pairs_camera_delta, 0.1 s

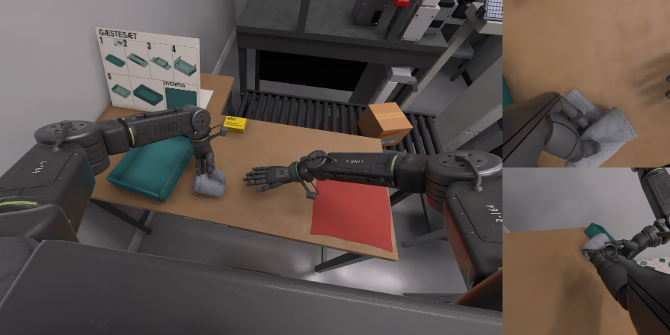R 60 72 723, -24 49 84, -97 -19 -16, 25, tips 47 87 63, 22 121 81, 3 129 86, -15 122 81, -34 104 70. L -138 28 706, 11 99 1, 7 0 -100, 6, tips 13 -28 105, 18 -45 106, 3 -46 106, -11 -45 102, -23 -40 92. Base. Head 8 59. Camera 1472, 0 -51 -86

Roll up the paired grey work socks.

R: position x=+0 y=+0 z=+0 grip=-1 thumb thumb_x=+0 thumb_y=+0 thumb_z=+0 index index_x=+0 index_y=+0 index_z=+0 middle middle_x=+0 middle_y=-1 middle_z=+0 ring ring_x=+0 ring_y=+0 ring_z=+0 little little_x=+0 little_y=+0 little_z=-1 | L: position x=-2 y=-5 z=+12 rotation rx=-4.6 ry=-0.6 rz=-2.0 grip=-6 thumb thumb_x=+0 thumb_y=-5 thumb_z=-1 index index_x=+0 index_y=+3 index_z=-1 middle middle_x=+1 middle_y=+2 middle_z=-1 ring ring_x=+1 ring_y=+1 ring_z=+0 little little_x=+0 little_y=-1 little_z=+0 | base forward=+0 left=+0 turn_left=+0.0
